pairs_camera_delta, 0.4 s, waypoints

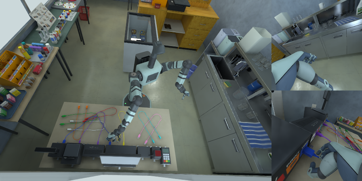R -242 497 1207, -9 87 49, -99 -10 1, 17, tips 14 19 91, 14 60 92, 5 37 65, -8 34 55. L 599 81 1482, 9 82 57, -87 35 -36, 81, tips 13 10 103, 18 -89 104, 3 -89 105, -11 -90 102. Base. Camera 1336, 12 -55 -83

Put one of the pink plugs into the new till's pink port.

R: position x=+26 y=-51 z=-23 rotation rx=+0.0 ry=+0.0 rz=+0.5 grip=-2 thumb thumb_x=+0 thumb_y=+2 thumb_z=+0 index index_x=+0 index_y=-2 index_z=+0 middle middle_x=+0 middle_y=-1 middle_z=-3 ring ring_x=+0 ring_y=+1 ring_z=-1 | L: position x=+0 y=+0 z=+0 rotation rx=-0.2 ry=+0.5 rz=+0.5 | base forward=+0 left=+0 turn_left=+0.0
